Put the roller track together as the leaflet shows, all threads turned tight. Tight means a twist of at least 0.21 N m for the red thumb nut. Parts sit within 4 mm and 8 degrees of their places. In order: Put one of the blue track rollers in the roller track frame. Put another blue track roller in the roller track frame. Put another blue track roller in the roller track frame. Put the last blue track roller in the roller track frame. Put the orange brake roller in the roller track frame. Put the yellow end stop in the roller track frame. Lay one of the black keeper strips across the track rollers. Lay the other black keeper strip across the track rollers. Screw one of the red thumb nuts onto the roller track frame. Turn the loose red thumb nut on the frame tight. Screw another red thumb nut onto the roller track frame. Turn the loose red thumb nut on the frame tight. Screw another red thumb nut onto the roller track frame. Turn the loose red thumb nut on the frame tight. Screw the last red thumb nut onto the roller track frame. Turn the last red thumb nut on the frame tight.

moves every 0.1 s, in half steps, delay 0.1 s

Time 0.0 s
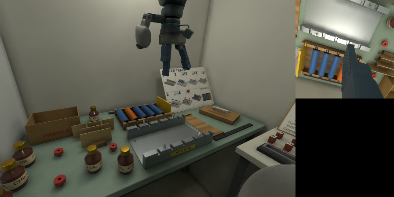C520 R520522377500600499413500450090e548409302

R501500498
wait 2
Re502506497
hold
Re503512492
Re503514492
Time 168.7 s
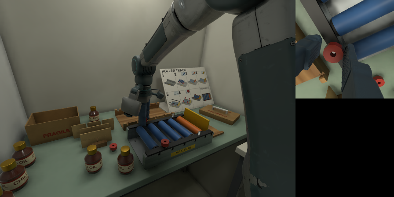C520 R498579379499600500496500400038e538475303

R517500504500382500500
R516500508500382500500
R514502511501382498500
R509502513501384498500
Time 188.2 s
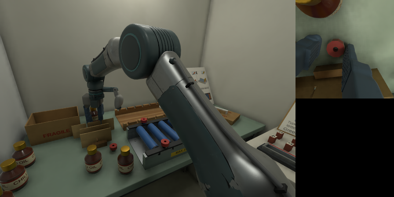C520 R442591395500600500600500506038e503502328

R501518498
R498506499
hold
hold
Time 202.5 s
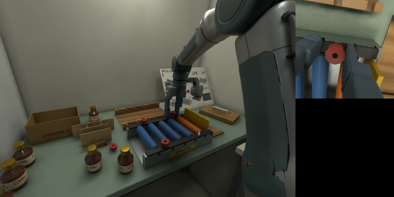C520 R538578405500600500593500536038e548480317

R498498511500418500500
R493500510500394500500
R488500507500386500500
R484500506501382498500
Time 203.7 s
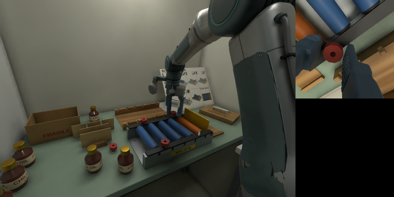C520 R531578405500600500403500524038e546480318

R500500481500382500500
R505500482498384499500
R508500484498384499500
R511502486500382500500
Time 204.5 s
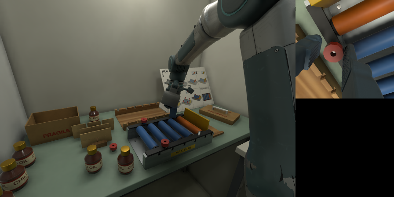C520 R535578399499600501498501400038e548477313

R517502504499384497500
R513502506498390499500
R509500508500402500480
R503500507501440498500
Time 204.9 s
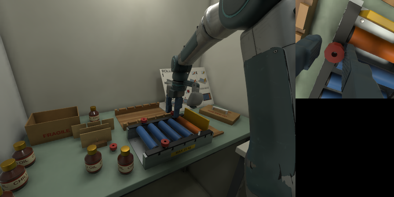C520 R538578401499600499572500430038e549478314

R501500503501480498500
hold
R498500499502508501500
R496500495502544501500
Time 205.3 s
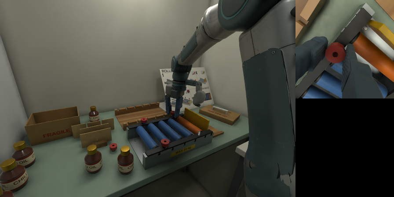C520 R538578401500600500577500436029e548478315

R493500493502584501500
R490500493502606501500
R486500496502614501500
R487500499501618503500
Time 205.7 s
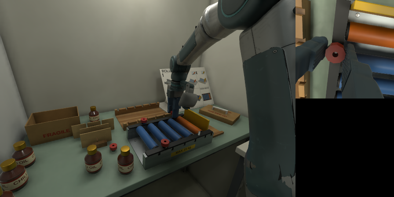C520 R536578400501600500514500401029e548478314

R486500500501618503500
R488500504501618503500
R488500507501618503500
R490500508502618501500
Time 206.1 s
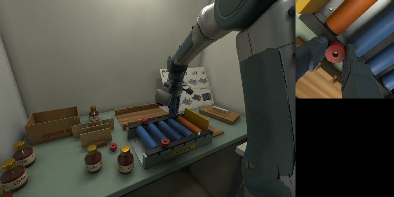C520 R533578401500600499431500427029e547478315

R493500510502618501500
R495500511502618501500
R500500512502618501500
R502500511502618501500
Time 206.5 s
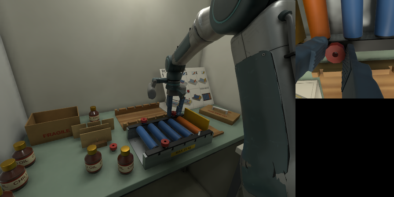C520 R532578404500600499400500508029e546480318

R505500510502618501500
R506500509502618501500
R510500507503618499500
R511500505503618499500
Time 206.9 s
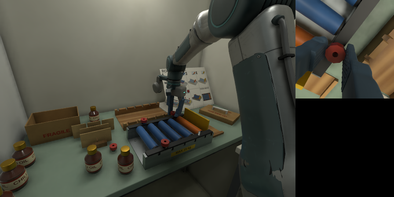C520 R533578407500600499444501583029e547481320

R513500501502618501500
R513500499502618501500
R512500496503618499500
R512500493503618499500
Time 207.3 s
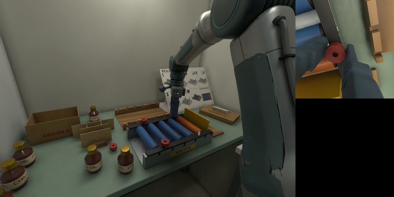C520 R536578407499600499530501595029e548481320

R511500490501618498500
R508500488500612500500
R505500489500598500500
R503500492500558500500
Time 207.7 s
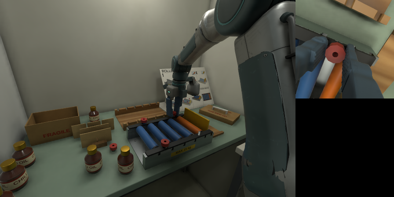C520 R539579405499600500591501542029e549480318

R499500497500520500500
hold
hold
R498500499500498500510
R498500499500498500509
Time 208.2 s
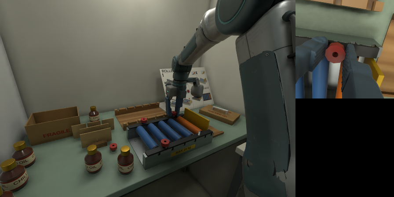C520 R539579405499600500594501534029e549479317

hold
hold
R498502499500492500500
R497500505501456498500
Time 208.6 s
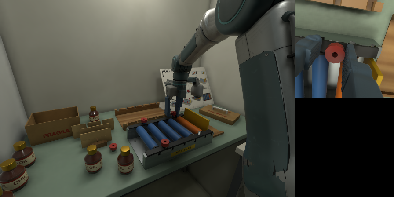C520 R539578405500600500593501536038e549480318

R496500509501416498500
R493500510500392500500
R489502510500384500500
R484502506500382500500
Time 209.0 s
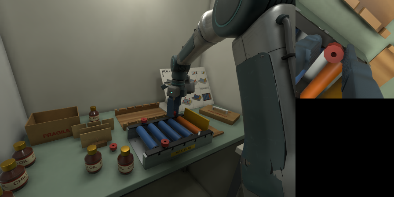C520 R537578407500600500544500590038e548481320

R483500501500382500500
R483500496500382500500
R483500494501382498500
R485500490502382501500
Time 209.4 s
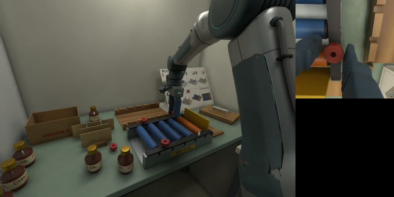C520 R533578407500600500457500590038e546481320

R487500487500384500500
R491502485500384500500
R493502481500382500500
R498500482500382500500
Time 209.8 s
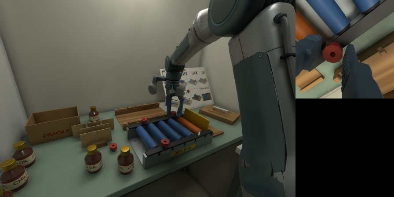C520 R531578404500600500403500523038e546480318

R500500481500382500500
R505502482498382499500
R509500482498382499500
R511500486500382500500
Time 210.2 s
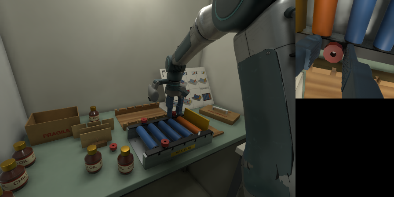C520 R532578401500600500421500438038e546478315

R513500487500382500500
R515502491501382498500
R518502495501382498500
R518500498499382497500
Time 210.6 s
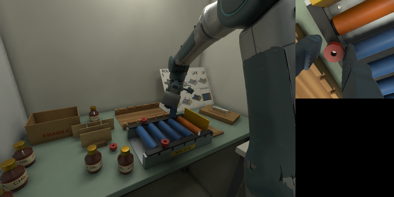C520 R535578399499600500499500400038e548477313

R518500502499382497500
R516502505498382499500
R513502509500384500500
R509502513501390498500
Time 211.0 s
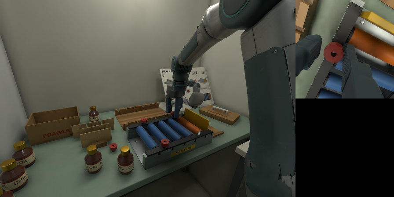C520 R538579401499600500577500437038e549478314

R501500513501402498480
R497500508501440498500
R499500502500478500500
hold
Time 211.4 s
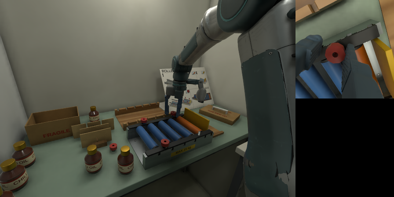C520 R539578403500600500598500479028e549479316

hold
hold
R499500497502508501500
R499500494502544501500
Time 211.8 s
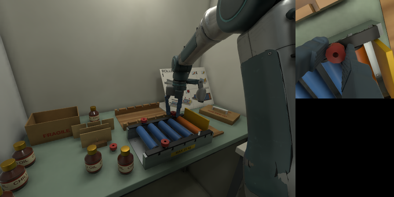C520 R539578403500600499597500477028e549479316

R495500490502586501500
R493500488502608501500
R490500489502616501500
R488500490499618502500
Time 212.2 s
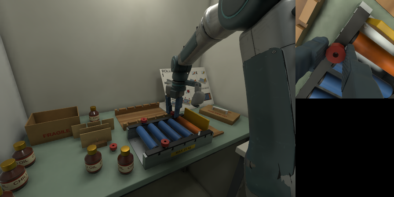C520 R537578401500600500556500417028e548478314

R485500493501618503500
R486500496501618503500
R487500499499618502500
R487500501499618502500
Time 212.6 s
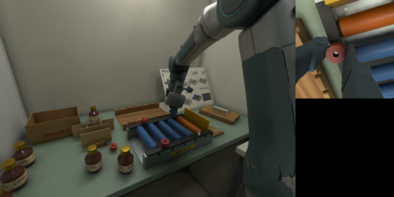C520 R534578400501600500470500405027e547478314

R488500504501618503500
R488500507501618503500
R492500509501618503500
R495502511502618501500
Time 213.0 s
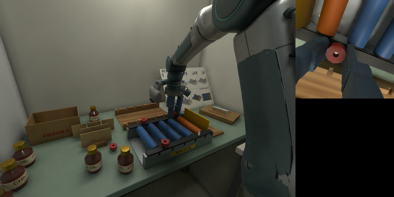C520 R532579402500600499407500464027e546479316

R497502512502618501500
R500500512503618502500
R502500511503618502500
R505502510502618501500
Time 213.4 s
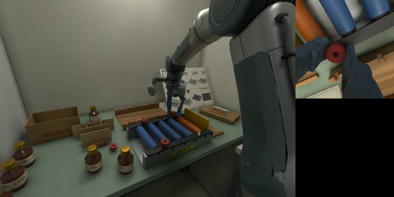C520 R532579405500600499413501550027e546480319

R509502508502618501500
R510502507502618501500
R512502503502618501500
R513502501503618499500
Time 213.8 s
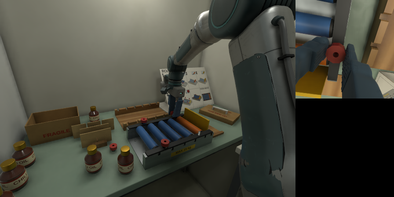C520 R535579407500600499485501599027e547481320

R513502499503618499500
R513502494503618499500
R512502493503618499500
R509502489501612498500
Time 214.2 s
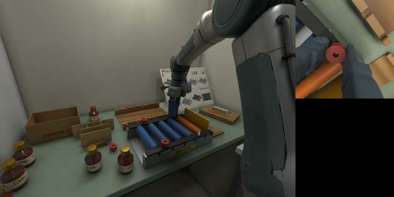C520 R538579406499600500568501573027e548480319

R507502490500598500500
R504502493500560500500
R502502497500522500500
hold
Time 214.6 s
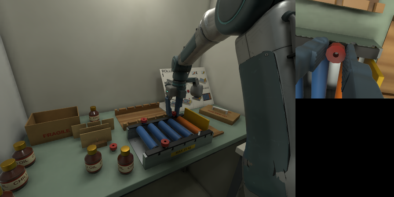C520 R538579405500600500594500534027e549480318

hold
R500502500500498500511
hold
hold
hold
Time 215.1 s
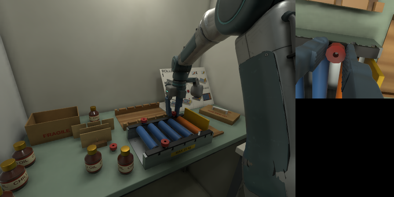C520 R538579405499600500594501534038e549480318

R501500498500494500500
R501500503501462498500
R499502509501428498500
R493502510500402500500
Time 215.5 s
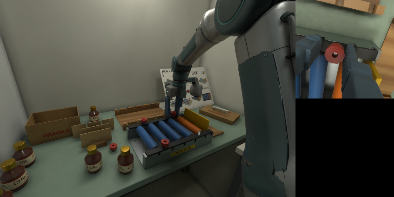C520 R538579406500600500585500552038e548480319

R489500510500388500500
R485500505500382500500
R483502501500382500500
R484500499501382498500
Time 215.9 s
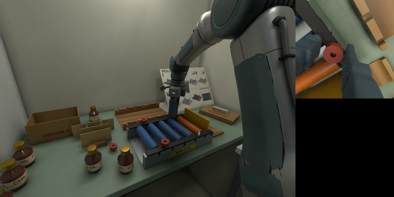C520 R536579408500600499518501598038e547481320

R483500496501382498500
R484500492500382500500
R487502487500382500500
R489500484500382500500
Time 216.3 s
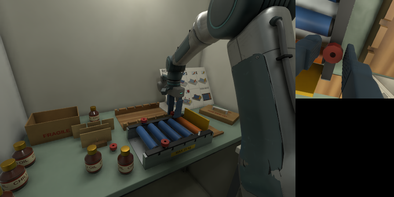C520 R532579407500600500434500575038e546481319

R492500483500382500500
R496502481500382500500
R500502481500384500500
R503500481498384499500
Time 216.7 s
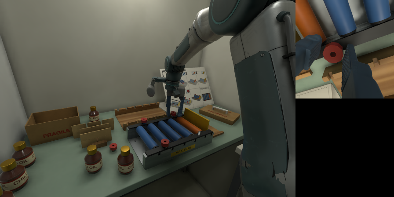C520 R531579403500600501400500495038e546479316

R506500483498382499500
R511500483498382499500
R515500488500382500500
R515500491500382500500
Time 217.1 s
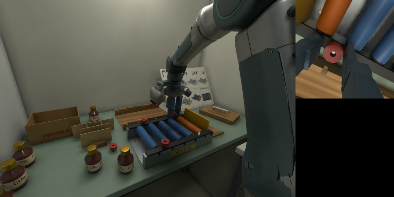C520 R533579400500600500441500419038e547478314

R517502492499382497500
R518502498499382497500
R518502502500382500500
R516502505500382500500
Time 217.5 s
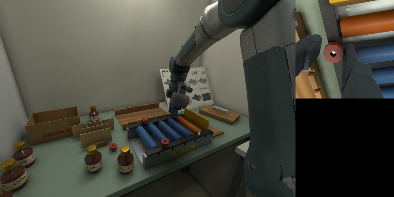C520 R536579400500600500527500404038e548478314

R513500509501384498500
R508500510501394498500
R503500509501412498480
R500500507501448498500
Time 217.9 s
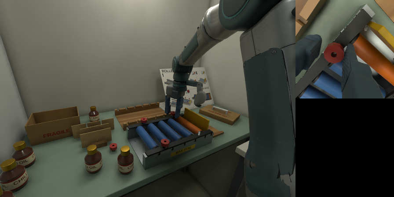C520 R539579402499600500589501455038e549478315

hold
R499502497
R499502497500508500500
R498502492500540500500
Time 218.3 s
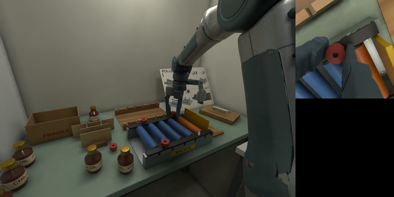C520 R538579403500600500595500468028e549479316

R496502488500576500500
R491502487499600502500
R489502488499612502500
R486502489501618503500
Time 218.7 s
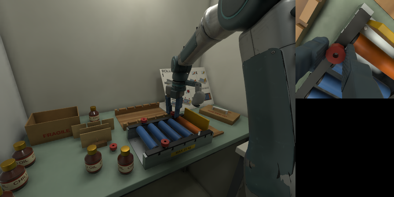C520 R537579401500600500560500420027e548478314

R485502493501618503500
R483502496501618503500
R484502499501618503500
R484502502501618503500
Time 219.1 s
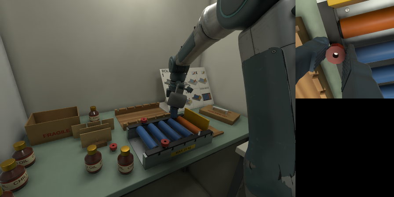C520 R535579400501600500475500403027e547478314

R487502506501618503500
R489502510501618503500
R491502511502618504500
R494502513503618502500
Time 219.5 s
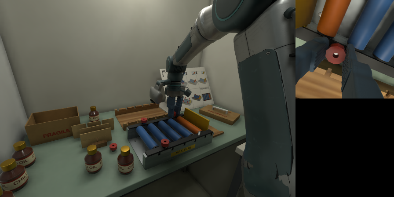C520 R532579402501600499408500460027e546479316

R499502513502618501500
R501502513502618501500
R504502512502618501500
R507502512502618501500
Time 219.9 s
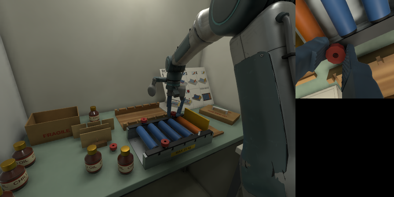C520 R532579405500600499411501546027e546480319

R511502509502616501500
R510502507502606501500
R512502503502596501500
R511502502503584499500
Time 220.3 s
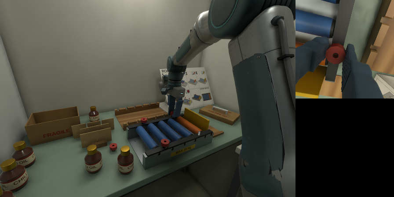C520 R534579407500600499475501597027e547481320

R510502499503572499500
R508502498503562499500
R508502498500552500500
R505502496500532500500
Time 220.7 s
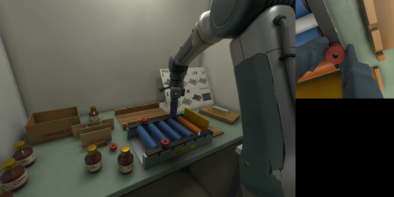C520 R536579407500600500525500597029e547481320

hold
hold
R503502499500502500510
hold
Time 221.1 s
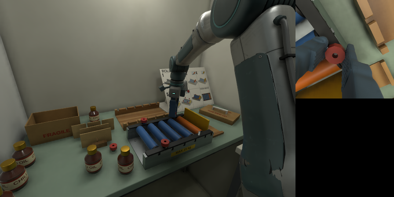C520 R536579407500600500534500594029e548481320

hold
hold
R500500500
hold
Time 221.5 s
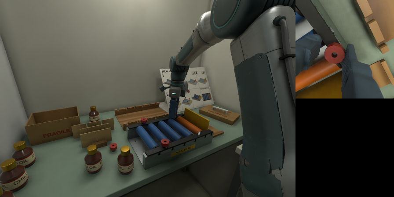C520 R537579407500600500535500594039e548481320

hold
hold
R498470496500498500500
R494440491501492498500
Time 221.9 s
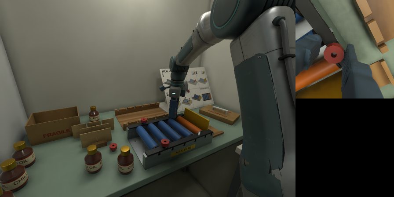C520 R536577407500600499534501594039e548481319

R478436479501468498500
R459452464500442496500
R444476454500420493500
R436500444500406493500
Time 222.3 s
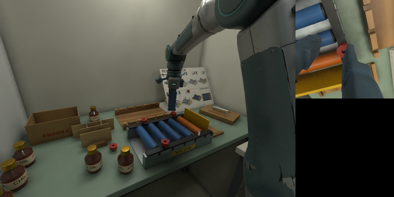C520 R528566401503600501495499600039e545477311

R431512441500400493500
R430512443503400492500
R430512443503402495500
R430512443505402496500
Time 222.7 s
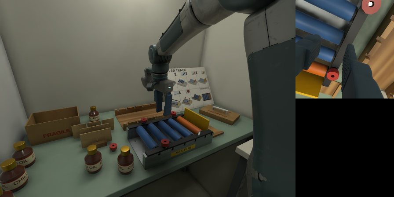C520 R513568388506600506427500569039e542473301

R430510443507400497500
R430510443506400499500
R430510443506400499500
R427512443506400502500
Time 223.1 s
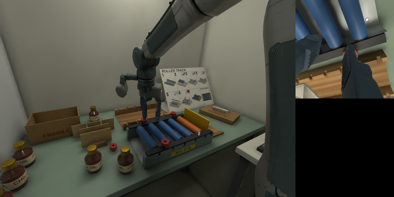C520 R498571376501599514400501499039e542471292

R428512442505402503500
R428512442505402503500
R426512441506400506500
R426512441503400507500
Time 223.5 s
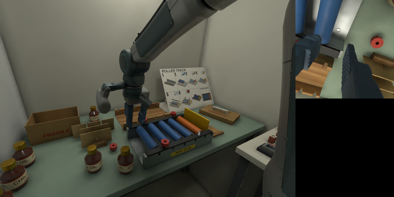C520 R482573364487598515428501430039e542470286

R429518440503402507500
R433528445502410508500
R456544462500438504500
R479554481498470503500
